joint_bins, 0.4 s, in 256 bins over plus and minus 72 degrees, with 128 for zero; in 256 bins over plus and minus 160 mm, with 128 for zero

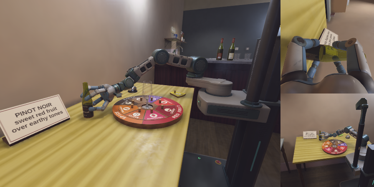R joints 28 -56 70 63 -37 -26 20, 735 410 87, 47 86 -18, 68 -23 69, 61, tips 0 -43 157, 34 0 157, 0 37 157, -48 0 157. Torso joints 578. Base. Camera 273 949 342, 30 -90 -31, -95 -31 0

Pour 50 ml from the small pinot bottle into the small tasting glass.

133 122 120 131 131 132 132 74 128 128 128 128 128 128 128 128 128 128 128 128 127 128 128 128
